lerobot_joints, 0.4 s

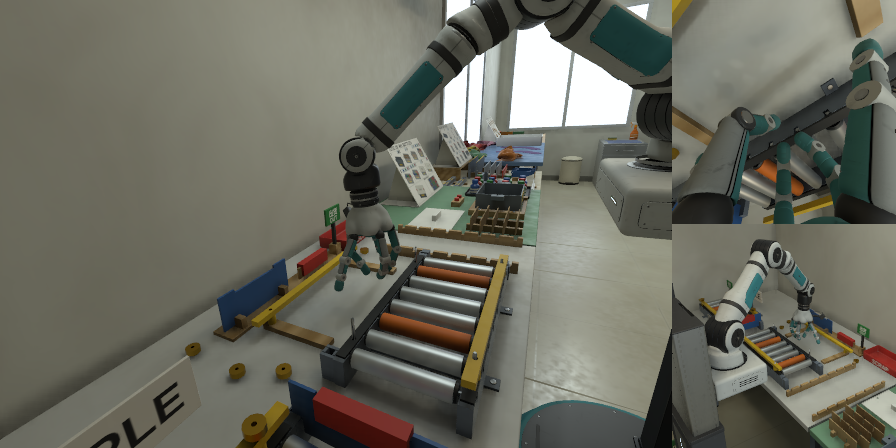R joints -26 48 87 5 52 -157, 576 269 88, -12 2 -99, -99 1 12, 27, tips 0 -21 146, 104 -34 137, 13 17 146, -13 17 146, -101 -33 139. Torso joints 717. Base. Camera 294 873 421, 50 -81 -31, -86 -50 -8
{"j1.pos": -25.7, "j2.pos": 47.6, "j3.pos": 86.6, "j4.pos": 5.2, "j5.pos": 51.5, "j6.pos": -157.0, "grip.pos": 17, "thumb_x.pos": 0.0, "thumb_y.pos": -21.0, "thumb_z.pos": 146.0, "index_x.pos": 103.9, "index_y.pos": -33.7, "index_z.pos": 136.7, "middle_x.pos": 13.0, "middle_y.pos": 17.1, "middle_z.pos": 145.7, "ring_x.pos": -13.3, "ring_y.pos": 17.5, "ring_z.pos": 146.1, "little_x.pos": -100.7, "little_y.pos": -32.7, "little_z.pos": 138.6, "t1.pos": 716.5, "forward.pos": 0.0, "left.pos": 0.0, "turn_left.pos": 0.0}

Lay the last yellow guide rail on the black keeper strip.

{"j1.pos": -19.8, "j2.pos": 53.1, "j3.pos": 74.4, "j4.pos": 1.9, "j5.pos": 55.2, "j6.pos": -160.7, "grip.pos": 17, "thumb_x.pos": 0.0, "thumb_y.pos": -22.0, "thumb_z.pos": 147.0, "index_x.pos": 112.8, "index_y.pos": -36.7, "index_z.pos": 128.8, "middle_x.pos": 12.7, "middle_y.pos": 17.8, "middle_z.pos": 146.8, "ring_x.pos": -13.7, "ring_y.pos": 17.3, "ring_z.pos": 146.5, "little_x.pos": -112.0, "little_y.pos": -36.5, "little_z.pos": 130.0, "t1.pos": 716.6, "forward.pos": -0.1, "left.pos": -0.2, "turn_left.pos": 0.0}
